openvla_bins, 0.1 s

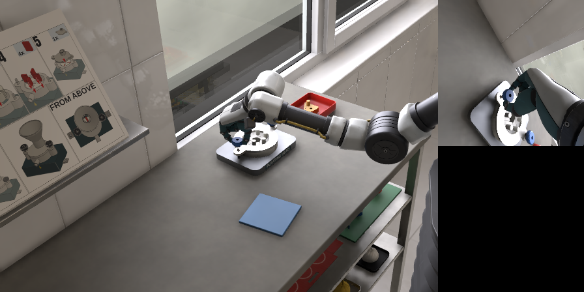R 51 -17 1560, 16 67 73, -93 -15 34, 14, tips 15 26 124, 15 66 125, 7 45 63, -10 42 56, -22 41 51. Base. Camera 972, -8 -81 -57

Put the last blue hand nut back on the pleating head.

128 128 128 128 128 128 0 128 128 128 128 128 128 128 128 128 128 128 128 128 128 128 128 128 128
